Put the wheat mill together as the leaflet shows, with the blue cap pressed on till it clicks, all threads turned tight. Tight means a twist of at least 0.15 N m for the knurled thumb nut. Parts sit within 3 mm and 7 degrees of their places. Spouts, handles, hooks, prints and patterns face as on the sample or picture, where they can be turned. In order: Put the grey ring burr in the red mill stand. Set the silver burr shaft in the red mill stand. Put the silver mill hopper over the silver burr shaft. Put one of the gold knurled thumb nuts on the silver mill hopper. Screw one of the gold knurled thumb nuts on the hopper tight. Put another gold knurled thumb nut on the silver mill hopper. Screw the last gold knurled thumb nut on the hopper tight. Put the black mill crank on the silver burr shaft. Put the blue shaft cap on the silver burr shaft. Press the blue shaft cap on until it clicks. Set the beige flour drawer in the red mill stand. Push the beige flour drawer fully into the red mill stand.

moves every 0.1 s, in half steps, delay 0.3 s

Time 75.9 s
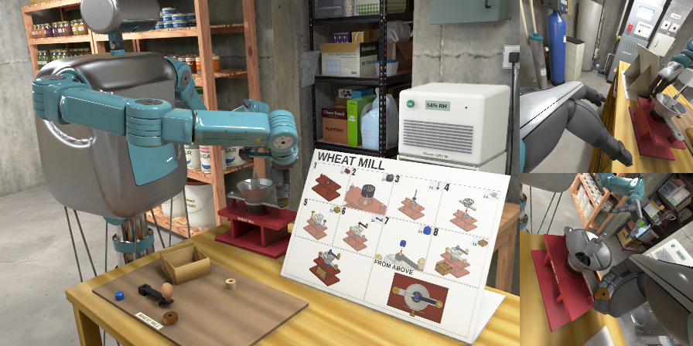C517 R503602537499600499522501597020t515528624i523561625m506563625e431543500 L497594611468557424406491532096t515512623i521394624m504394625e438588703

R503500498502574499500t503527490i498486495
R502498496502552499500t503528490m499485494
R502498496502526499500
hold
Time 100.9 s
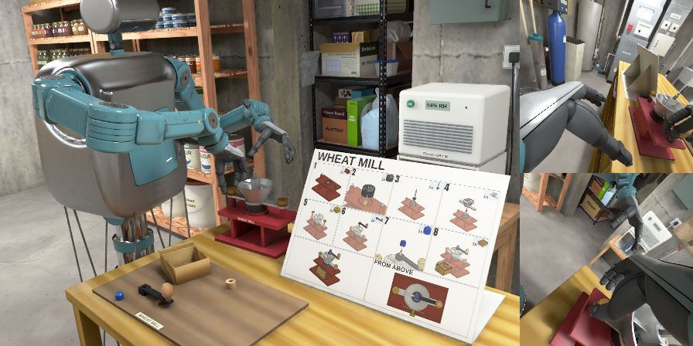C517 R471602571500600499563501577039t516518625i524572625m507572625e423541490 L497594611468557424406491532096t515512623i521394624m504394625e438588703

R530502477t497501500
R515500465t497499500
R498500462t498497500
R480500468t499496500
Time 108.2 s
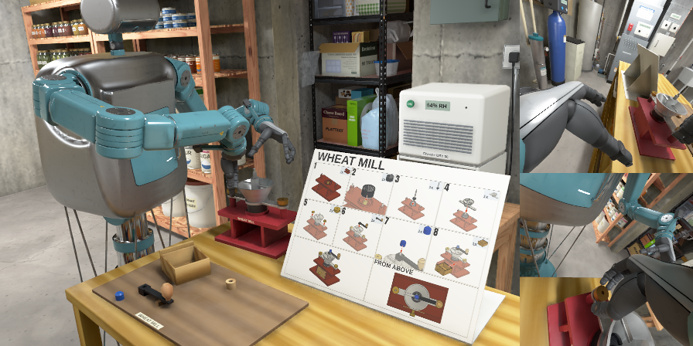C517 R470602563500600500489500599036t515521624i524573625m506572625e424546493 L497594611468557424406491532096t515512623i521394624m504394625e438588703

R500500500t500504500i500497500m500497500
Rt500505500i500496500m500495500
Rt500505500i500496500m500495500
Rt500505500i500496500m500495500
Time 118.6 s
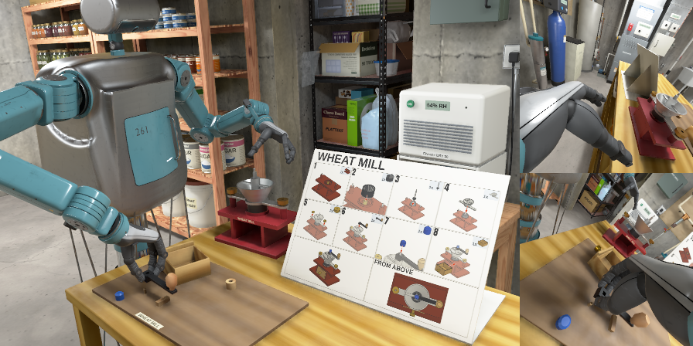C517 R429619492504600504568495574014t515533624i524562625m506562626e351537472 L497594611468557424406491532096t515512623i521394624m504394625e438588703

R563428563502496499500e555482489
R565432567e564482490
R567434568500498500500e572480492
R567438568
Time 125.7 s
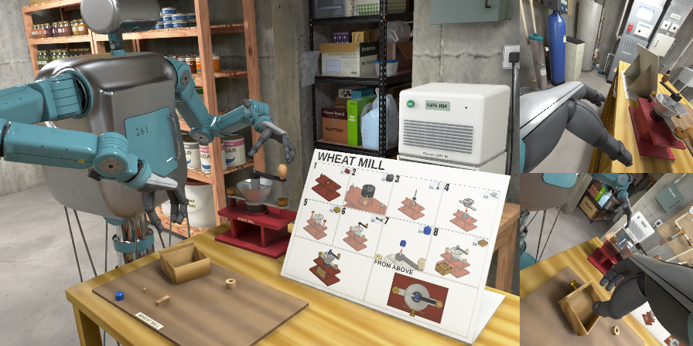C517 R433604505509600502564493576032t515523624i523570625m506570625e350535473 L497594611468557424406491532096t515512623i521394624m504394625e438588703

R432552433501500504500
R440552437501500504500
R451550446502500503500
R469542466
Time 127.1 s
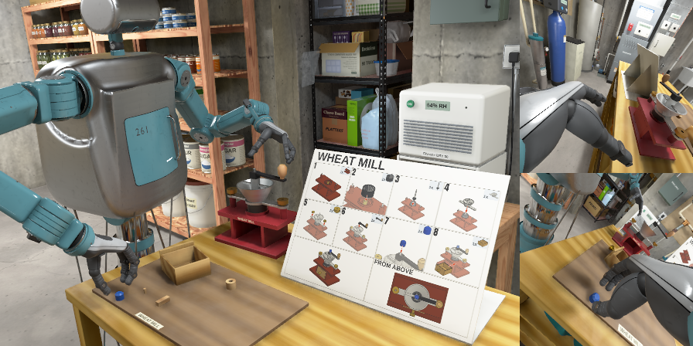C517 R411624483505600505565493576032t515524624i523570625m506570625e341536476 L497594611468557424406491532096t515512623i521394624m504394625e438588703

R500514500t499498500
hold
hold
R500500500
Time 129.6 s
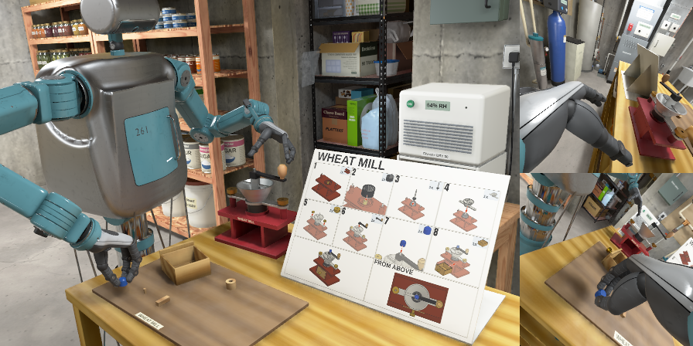C517 R416619487504600505565493576010t515534624i524559625m506559625e342536475 L497594611468557424406491532096t515512623i521394624m504394625e438588703

R573444566
R574446565
R575450567500498500500e577484481
R577450566
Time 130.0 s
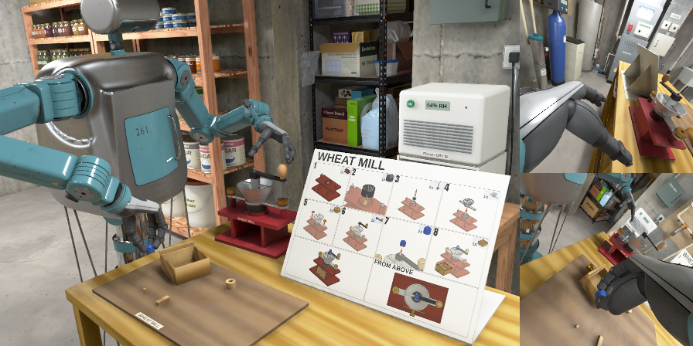C517 R431606500505600504565494576010t515534624i524559625m506559625e349535473 L497594611468557424406491532096t515512623i521394624m504394625e438588703

R575450567
R577454569
R577454569502500499500
R578456567
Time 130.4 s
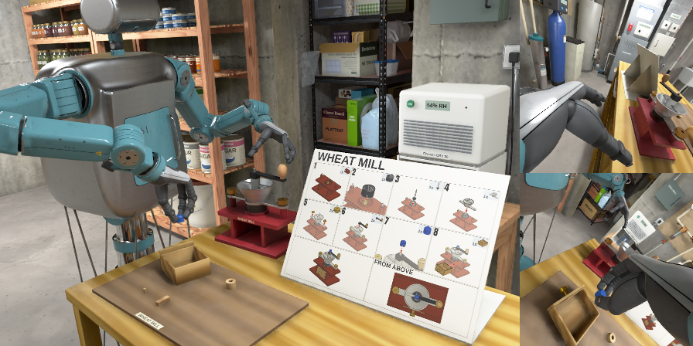C517 R447596514504600504564494577010t515534624i524559625m506559625e366532470 L497594611468557424406491532096t515512623i521394624m504394625e438588703

R578456567e596468516
R579458569e600464526
R578460570502498499500e599468534
R578464570
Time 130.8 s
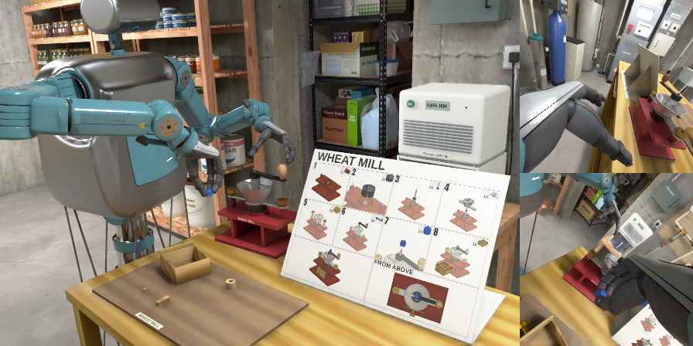C517 R463586529504600504564494577010t515534624i524559625m506559625e387527471 L497594611468557424406491532096t515512623i521394624m504394625e438587703

R577468566
R568478560
R552492547502500499500
R530508526
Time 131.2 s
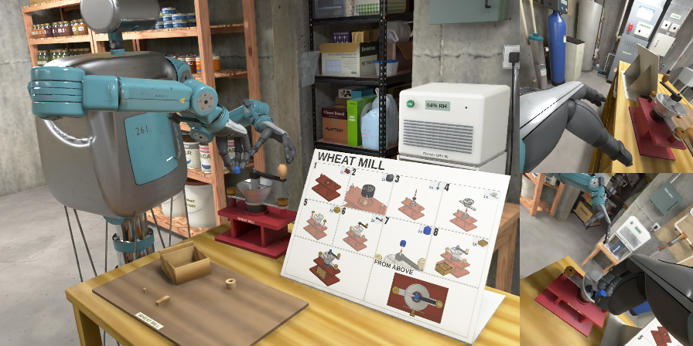C517 R480579543504600505563493577010t515534624i524559625m506559625e407521479 L497594611468557424406491532096t515512623i521394624m504394625e438587703

R511512509
R503508501500500500500
hold
hold
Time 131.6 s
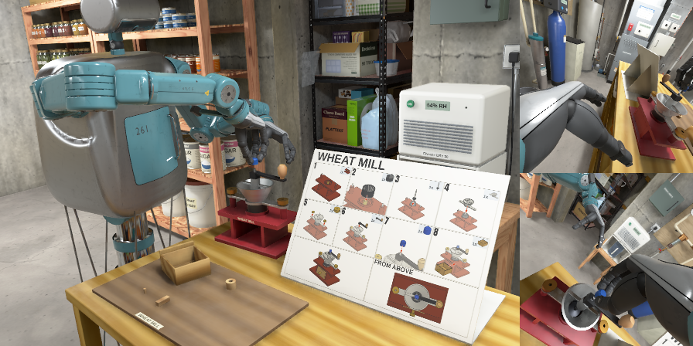C517 R487579550504600506563493577010t515534624i524559625m506559625e415522484 L497594611468557424406491532096t515512623i521394624m504394625e438587703

hold
R497506499504500502500
R496510498505500504500i498492497
R499514498
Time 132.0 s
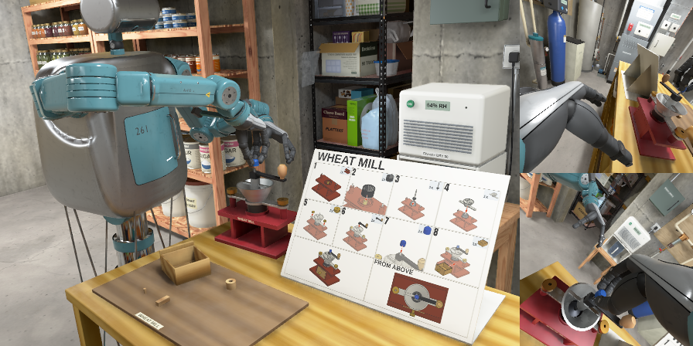C517 R487579550504600506563493577010t515534624i524559625m506559625e415522484 L497594611468557424406491532096t515512623i521394624m504394625e438587703

R500514500501500502500
R498514501
R498512501e500498500
hold
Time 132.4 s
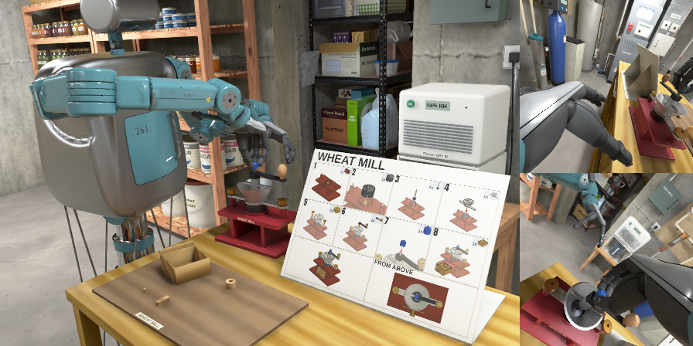C517 R487582550502600508563492577010t515534624i524558625m506558625e415524484 L497594611468557424406491532096t515512623i521394624m504394625e438587703

R500502500
hold
hold
Rt501506498i499496499m500497499
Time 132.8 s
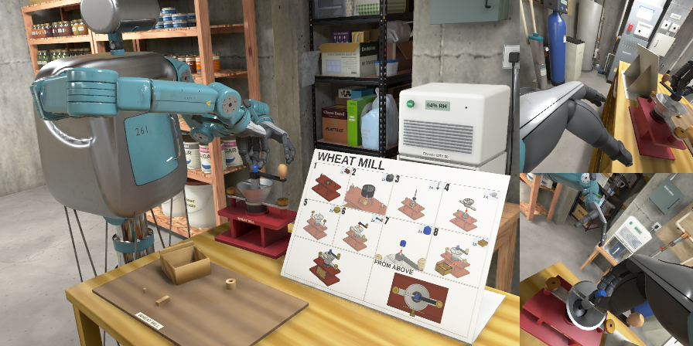C517 R487583550502600508563492577010t515534624i524558625m506558625e415524484 L497594611468557424406491532096t515512623i521394624m504394625e438588703

Rt500499500i500499500m500499500
Ri500501500m500501500
Rt500499500i500502500m500502500
Rt500499500i500502500m500503500
R500500500t500498500i500503500m500503500
Rt500497500i500503500m500503500
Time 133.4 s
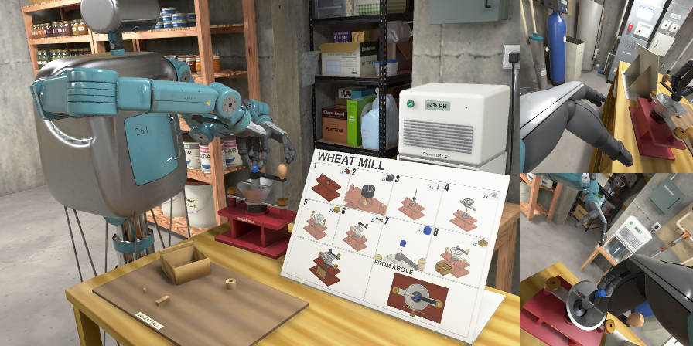C517 R487583550502600508563492577013t515532624i524560625m506560625e415524484 L497594611468557424406491532096t515512623i521394624m504394625e438588703

Rt500498500i500503500m500503500
Ri500503500m500503500
Rt500499500
R500496500499500498500
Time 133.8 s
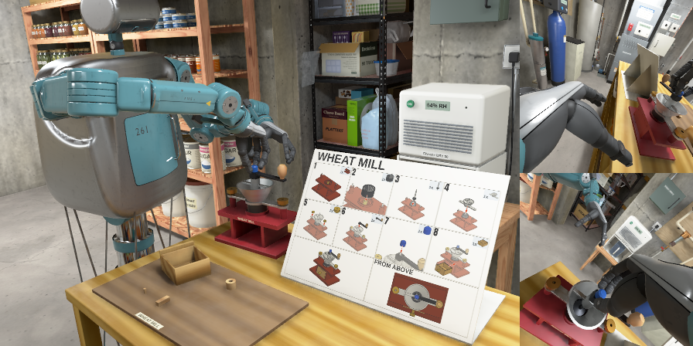C517 R486583550502600508563493577019t515529624i524564625m507564625e415524484 L497594611468557424406491532096t515512623i521394624m504394625e438588703

R499486503495500496500
R501480504493500497500
R505476507494500499500
R512482514495500503500
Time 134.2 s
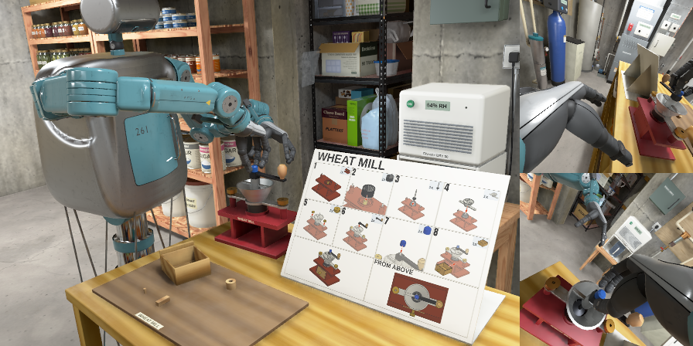C517 R486582550503600507563493577022t515528624i524566625m507565625e415523484 L497594611468557424406491532096t515512623i521394624m504394625e438588703

R519492524492500506500
R518504522492500506500
R511514512495500503500
R502520503
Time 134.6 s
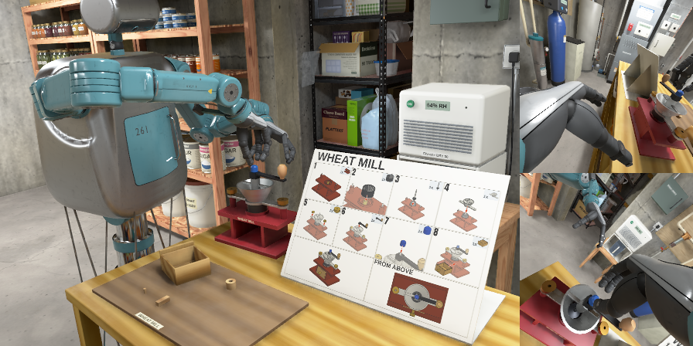C517 R488579552501600502563498577022t515528624i524566625m507565625e419519488 L497594611468557424406491532096t515512623i521394624m504394625e438588703

R499524498
R499532498t500499501
R499538498t499498501e502512499
R499544498e503510501
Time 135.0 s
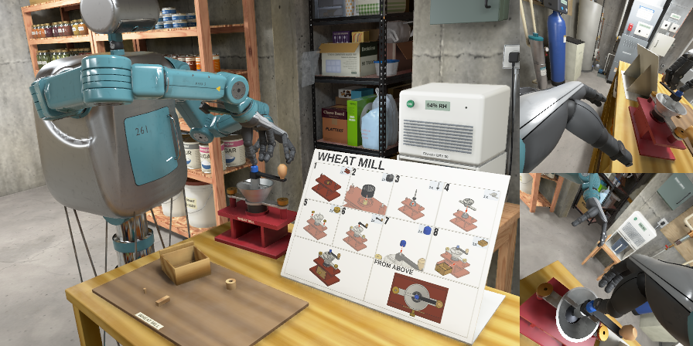C517 R490580554500600500563500577021t516530623i524566625m507566625e421520490 L497594611468557424406491532096t515512623i521394624m504394625e438588703

Rt499497502e501516497
hold
Rt499497502
hold
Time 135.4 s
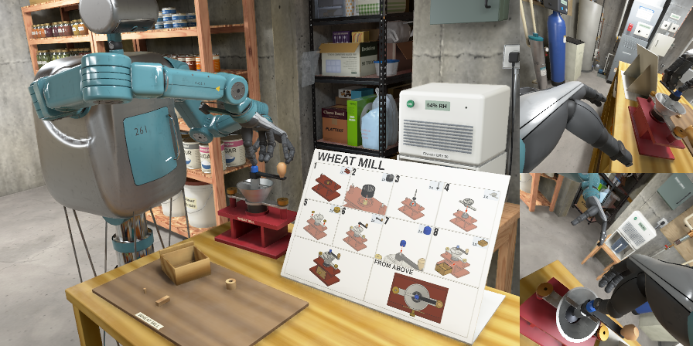C517 R490580554500600499564500577022t516529623i524566625m507566625e422519491 L497594611468557424406491532096t515512623i521394624m504394625e438587703

R498542497
R498530497
R499518496t499497502
R499504496t499496502
R495494493503500498500
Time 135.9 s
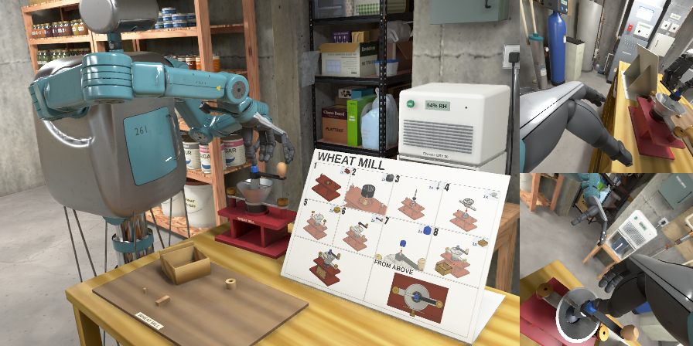C517 R490580554500600499564501577022t515529624i524566625m507566625e422519491 L497594611468557424406491532096t515512623i521394624m504394625e438588703

R488492486508500494500
R481492476510500490500
R482506478509500492500t500501499
R488516486t501502498
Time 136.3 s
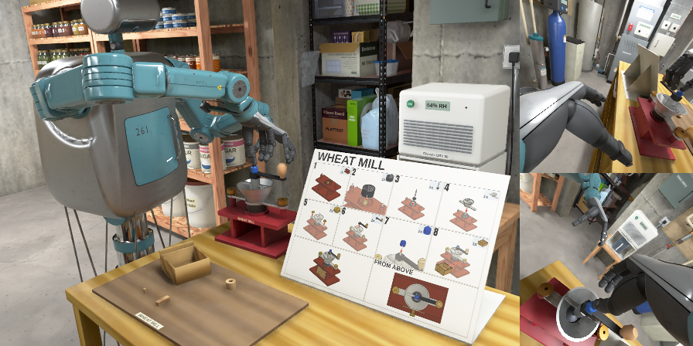C517 R489579554500600500563501577024t514526626i524566625m507566625e420519489 L497594611468557424406491532096t515512623i521394624m504394625e438588703

R495524493t501502499
R499522498502500499500
R500516500
hold
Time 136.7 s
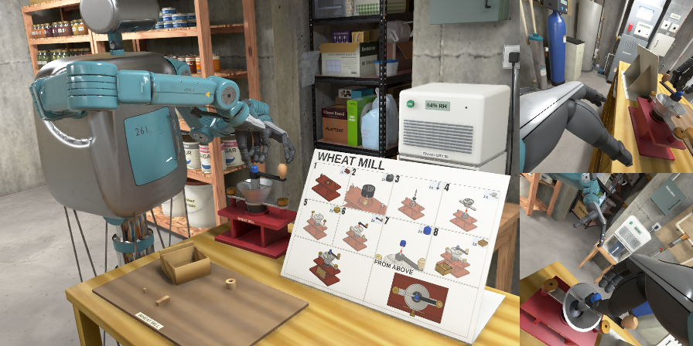C517 R487581550504600505563494577023t515527625i524566625m507566625e415522484 L497594611468557424406491532096t515512623i521394624m504394625e438588703

hold
R500500500
hold
Rt500506500i500495500m500496501
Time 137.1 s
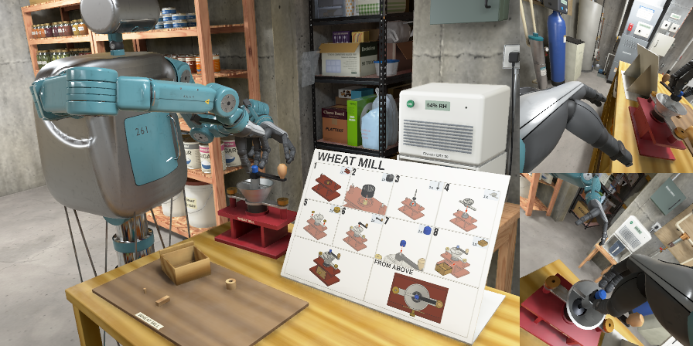C517 R487583550505600505563493577023t515527625i524566625m507566625e415524484 L497594611468557424406491532096t515512623i521394624m504394625e438588703

hold
Rt500506500i500495500m500495500
Rt500506500i500495500m500494500
Rt500500499i500495500m500494500
Rt500503499i499499500m500499499
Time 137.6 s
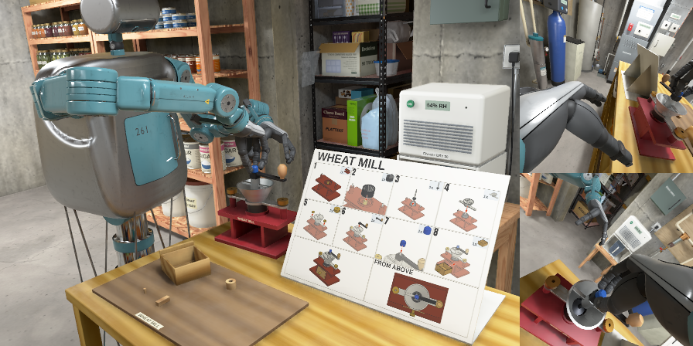C517 R486583550505600505563493577014t515532625i524561625m507562626e415524484 L497594611468557424406491532096t515512623i521394624m504394625e438588703

Rt501509497i499498499m500497498
Rt501516496i499496498m499496497
Rt501517495i499494498m499493497
Ri498493498
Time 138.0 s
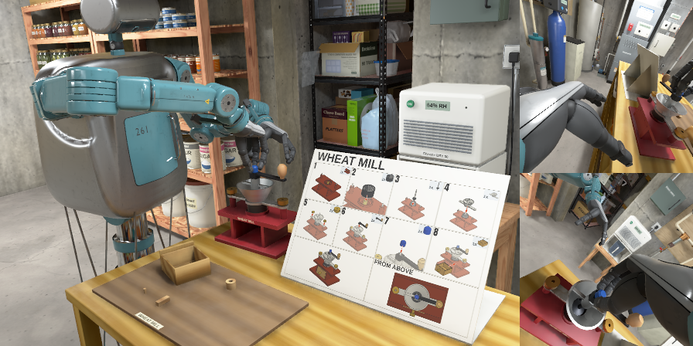C517 R487583550505600505563493577012t515533625i524559626m507560626e415524484 L497594611468557424406491532096t515512623i521394624m504394625e438588703

R501496502i498493497
R501492502e502488503
R501490502t501510497i499495498m500495498
Rt501512496i499494498m500494497
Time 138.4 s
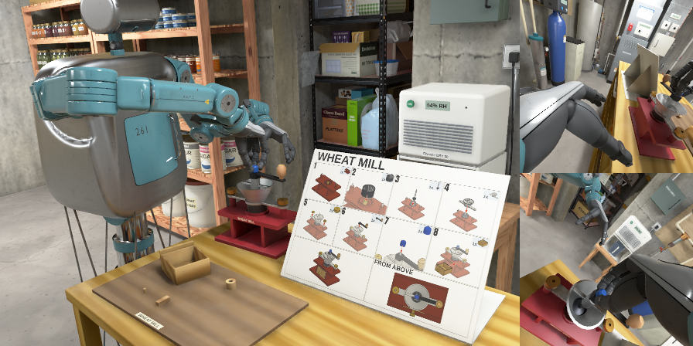C517 R486583550505600505563493577010t515535624i524559626m506560625e415524484 L497594611468557424406491532096t515512623i521394624m504394625e438588703

Rt501514495
Rt501516495i499493498m500493497
hold
hold
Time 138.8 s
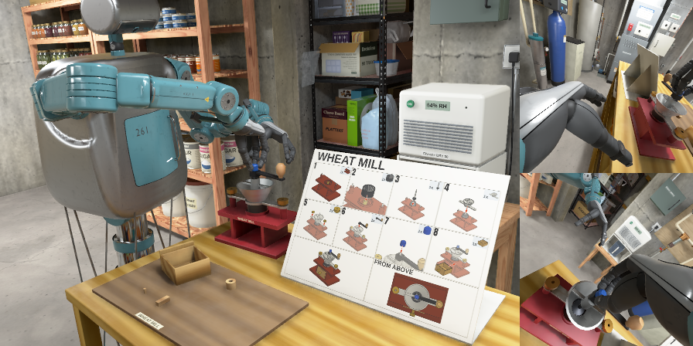C517 R486582550505600505563493577010t515534624i524559625m506559625e415522484 L497594611468557424406491532096t515512623i521394624m504394625e439588703

R500500500500496500500
R500504500500492500500
R500506500500490500500
R500506500500492500500
R500504500
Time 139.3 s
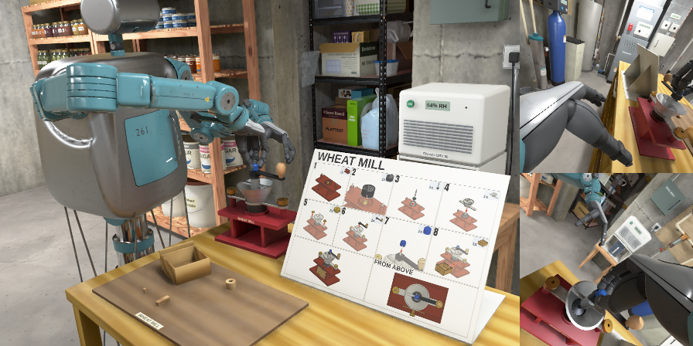C517 R486582550505600505562493578009t515535625i524559625m506559625e415523484 L497594611468557424406491532096t515512623i521394624m504394625e438588703

R501502502500498500500
hold
hold
R500500500t500511496i499495498m500495498
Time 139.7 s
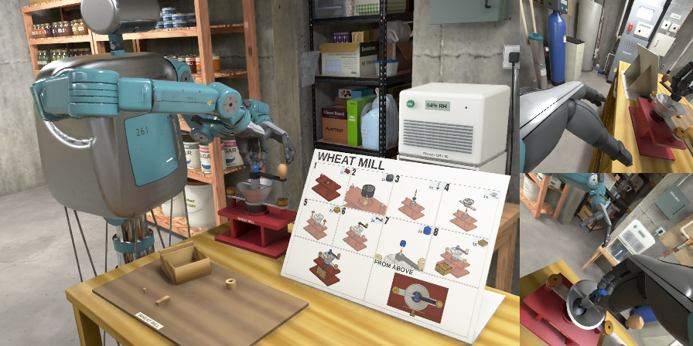C517 R486583550504600506558493581009t515535625i524559625m506559625e416525484 L497594611468557424406491532096t515512623i521394624m504394625e438588703

Rt500504499i500498499m500498499
Rt500499500i500501500m500501500
Rt500499500i500501500m500501500
Rt500499500i500502500m500502500
R500500500t500498500i500503500m500502500
Rt500494500i500506500m500506500
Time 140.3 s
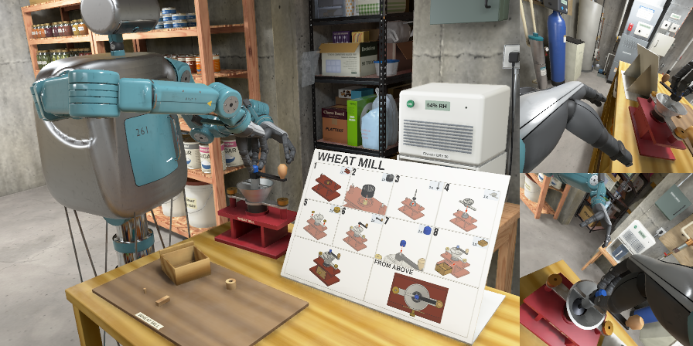C517 R487583550504600506558493581013t515532625i524560625m506561626e416525484 L497594611468557424406491532096t515512623i521394624m504394625e438588703

Rt500493500i500507500m500507500
hold
Rm500502500
Ri499501500
hold
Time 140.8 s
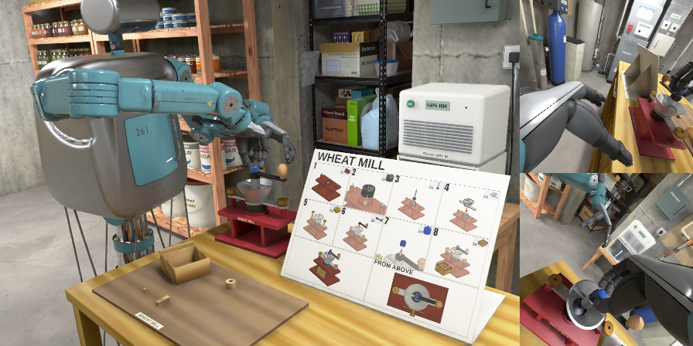C517 R487583550504600506558493581026t515526625i524567625m506567625e416525484 L497594611468557424406491532096t515512623i521394624m504394625e438588703

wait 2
R500486500
R500474500500502500500
R499464496501512502500
R499462488501522502500
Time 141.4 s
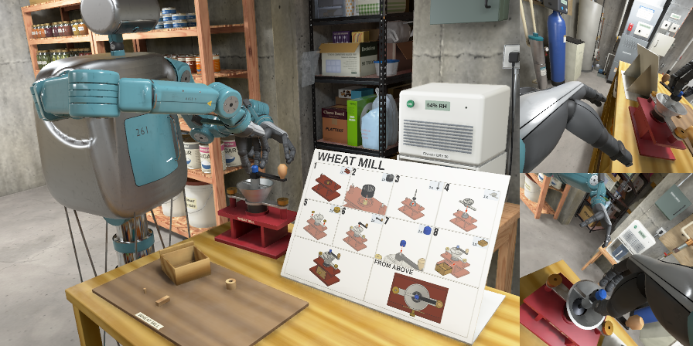C517 R486583550504600506558493581028t515525625i523569625m506568626e416524484 L497594611468557424406491532096t515512623i521394624m504394625e438588703

R499472477503530501500
R496488466503536501500e469468487
R495500462503538501500e470470489
R495504462503538501500e475474493
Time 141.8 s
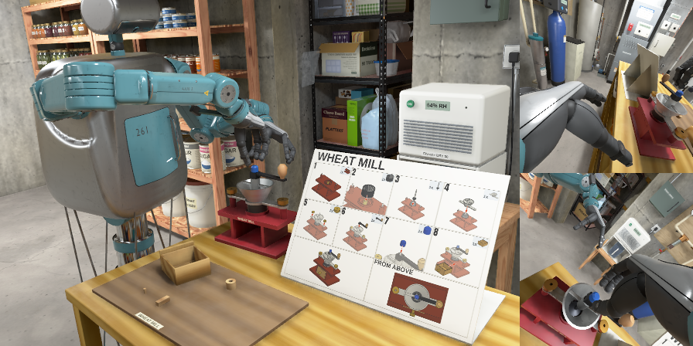C517 R486576548504600506566493575028t515525625i523569625m506568626e413519483 L497594611468557424406491532096t515512623i521394624m504394625e438588703

R497510461501538502500
R497512461501538502500
R497514463501538502500
R497516463501538502500
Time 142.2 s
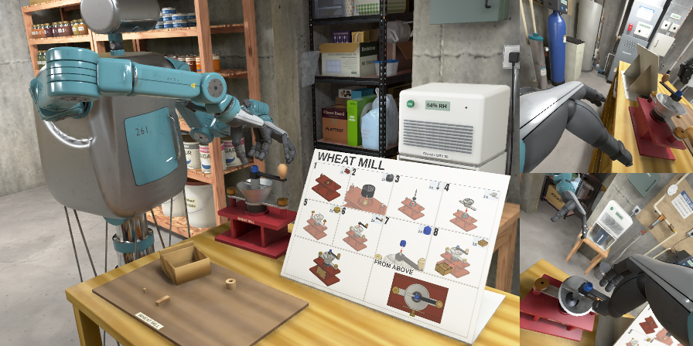C517 R486576541506600506584492554028t515525625i523569625m506568626e407513481 L497594611468557424406491532096t515512623i521394624m504394625e438588703

R497518463503538501500
R497518463503538501500
R497518463503540501500e491508494
R496516466503540501500
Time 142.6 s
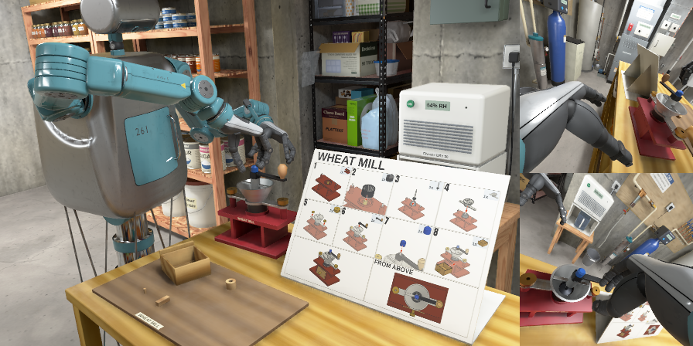C517 R485579532506600506595492529028t515525625i523569625m506568626e403514479 L497594611468557424406491532096t515512623i521394624m504394625e438588703

R496516466501538502500
R498518465501538502500
R498520465503538501500
R496522466503538501500
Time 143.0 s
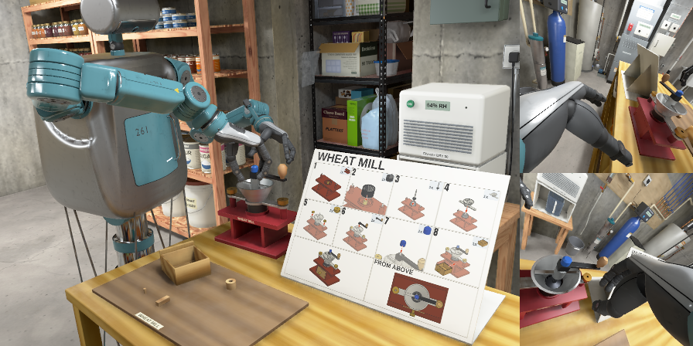C517 R484583525508600506600492501028t515525625i523569625m506568626e401516478 L497594611468557424406491532096t515512623i521394624m504394625e438588703

R496522466503538501500
R496520466503538501500
R498520465501538502500
R498522465501538502500e513508505
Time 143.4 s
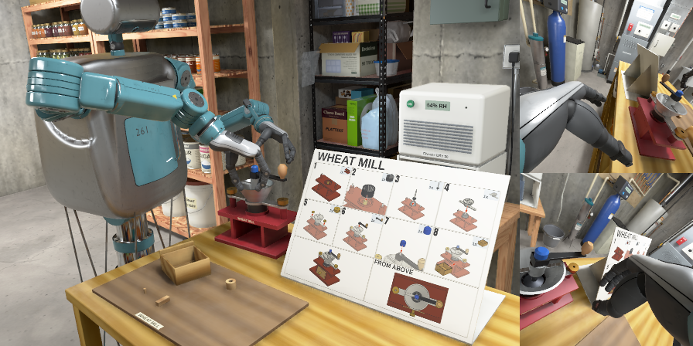C517 R484587518509599505596493474028t515525625i523569625m506568626e401520477 L497594611468557424406491532096t515512623i521394624m504394625e438588703

R497524468503538501500e513510505
R496522469503538501500e508512502
R497522468503538501500e513512505
R497522468503538501500
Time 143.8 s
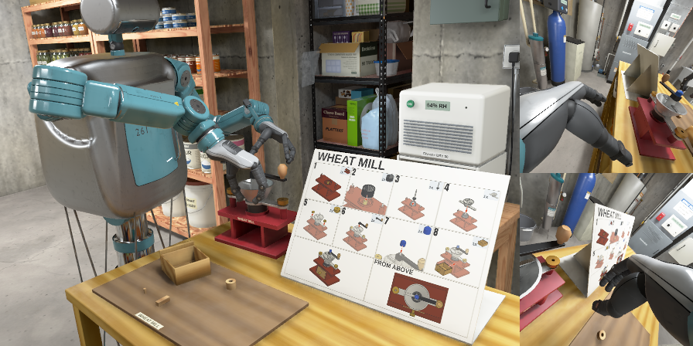C517 R483591511509599505585495448028t515525625i523569625m506568626e403523477 L497594611468557424406491532096t515512623i521394624m504394625e438588703

R497524468502536499500
R496524469502536499500
R497520475503530501500
R499514484503522501500
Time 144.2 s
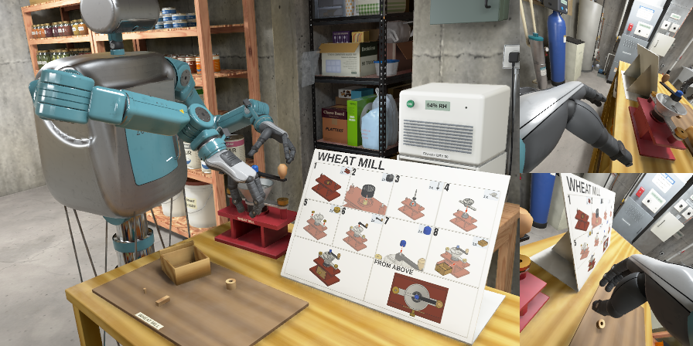C517 R483596504511599505568496427028t515525625i523569625m506568626e405526478 L497594611468557424406491532096t515512623i521394624m504394625e438587703

R500506493502512499500
R501502497
hold
hold
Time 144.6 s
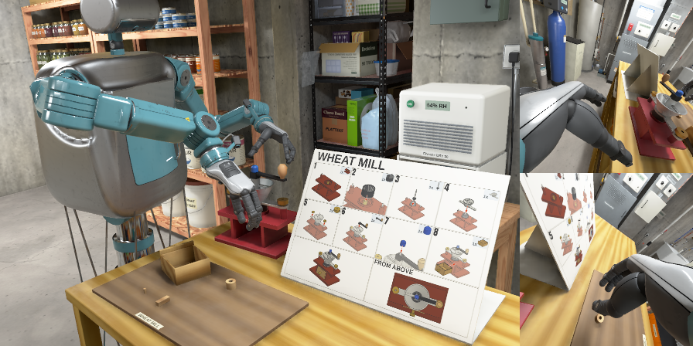C517 R482600499512599504552497415028t515525625i523569625m506568626e407528478 L497594611468557424406491532096t515512623i521394624m504394625e438587703

hold
B498502498
B494509494
B487520488
B481531481
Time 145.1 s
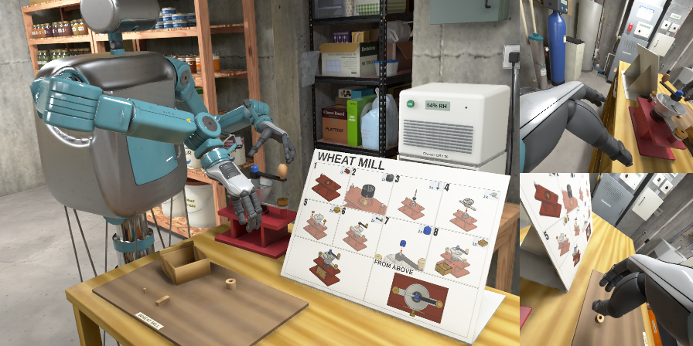C517 R482600499512599504552497414028t515525625i523569625m506568626e406528479 L497594611468557424406491533096t515512623i521394624m504394625e438587703

B476540475
B471547470
B468551467
B467554466
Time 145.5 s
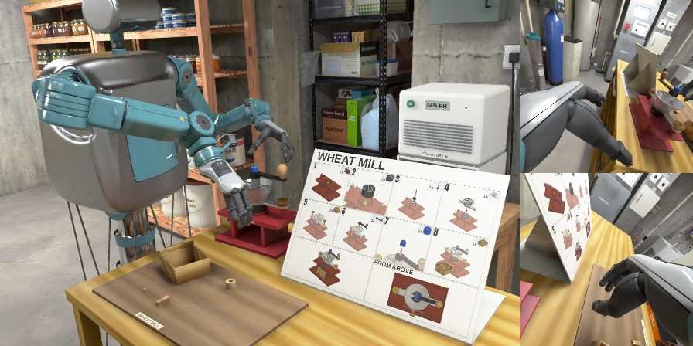C517 R475600508512599504547497412028t515525625i523569625m506568626e398528492 L496594619464557426408491538096t515512623i521394624m504394625e442587714

B467555466
B468553466
B470549468
B474543472
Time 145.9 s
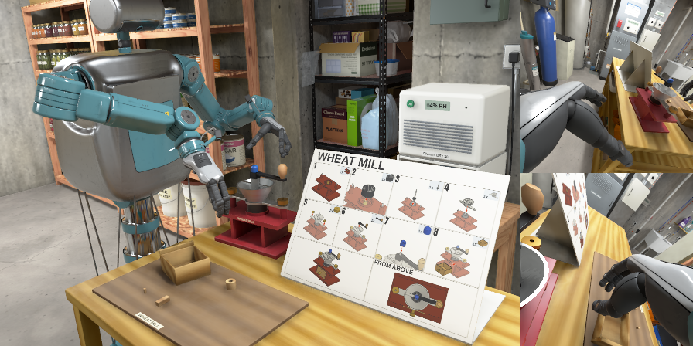C517 R462600527513599502538497408028t515525625i523569625m506568626e385528518 L494594635457557430412491547096t515512623i521394624m504394625e451587735

B478535478
R501502497 B484526483
B490516490
hold
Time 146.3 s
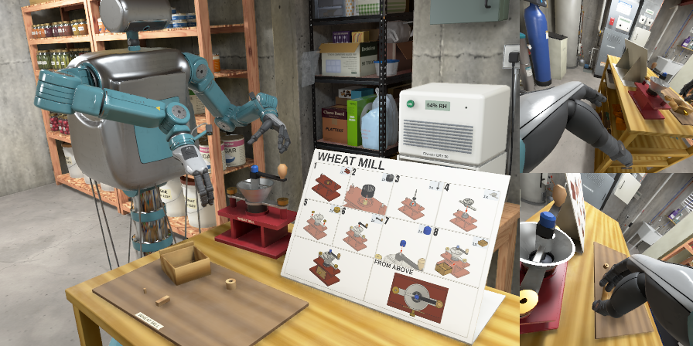C517 R453600544513599501530497405028t515525625i523569625m506568626e375528541 L495594649451557434416491554096t515512623i521394624m504394625e460587752

hold
R499502496 B500500500
R498500494500508500500t500495500i500505500m500506500
R494498492499516498500t500489500i500511500m500511500
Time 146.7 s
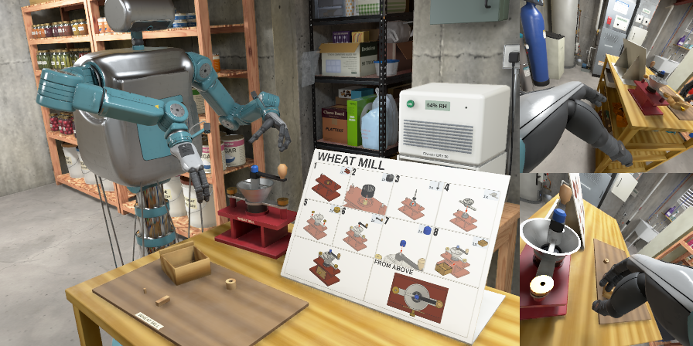C517 R452600547513599501528497404028t515525625i523569625m506568626e374528546 L495594651450557435417491556096t515512623i521394624m504394625e462587755

R491504480499526498500t500485500i500515500m500515500
R487510467501532497500t500483500i500517500m500517500
R486512469499536496500t500482500i500517500m500517500
R487512470498538497500t500482499i500517500m500517500
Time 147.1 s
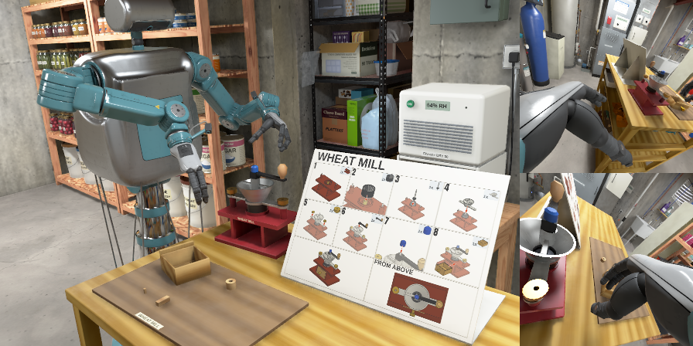C517 R451600545514599499518497402049t515515625i523579625m506579626e374529547 L495594651450557435417491556096t515512623i521394624m504394625e462587755

R488512472499538498500t500485498m500514499e518508505
R488512469501536497500e518506505
R487514470499536498500i500503499
R487514470499536498500t500499500
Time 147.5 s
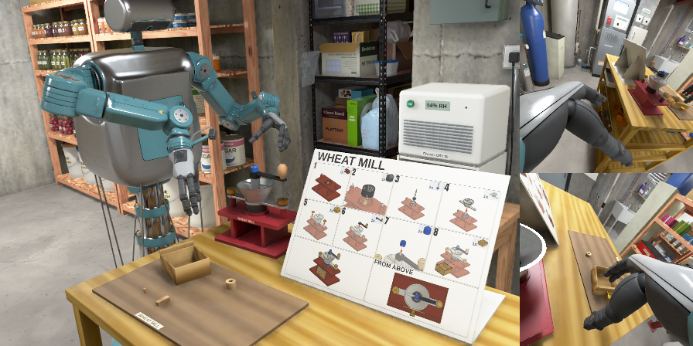C517 R448603538515599495491496400092t515493624i524601626m506600626e377531547 L495594651450557435417491556096t515512623i521394624m504394625e462587755

R490512471498536497500
R490512471499538498500i500501500
R488514469501538497500
R490514471501536497500
